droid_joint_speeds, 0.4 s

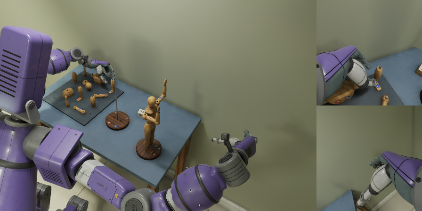R joints 130 111 -48 62 108 -80 29, 311 -695 359, 67 47 -57, 57 -82 0, 96, tips 15 -12 123, 21 106 124, 4 106 125, -13 107 122. L joints 120 15 -84 43 122 -49 -1, 711 -34 73, -28 -58 -76, -90 43 0, 20, tips 15 -23 124, 15 -71 125, 6 -44 74, -10 -40 66. Torso joints 229. Base. Camera -340 -616 1094, 68 19 -71, 33 -94 6

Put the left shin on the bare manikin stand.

[0.00, 0.00, 0.00, 0.00, 0.00, 0.00, 0.00, 0.00, 0.000, 0.000, 0.000, 0.000, 0.000, 0.000, 0.000, 0.000, 0.000, 0.000, 0.000, 0.000, -0.02, -0.01, -0.06, 0.16, -0.10, 0.13, 0.16, 0.89, 0.000, -0.017, 0.000, 0.001, 0.018, 0.000, 0.000, 0.000, 0.000, 0.000, 0.000, 0.000, 0.000, 0.000, 0.000, 0.000]
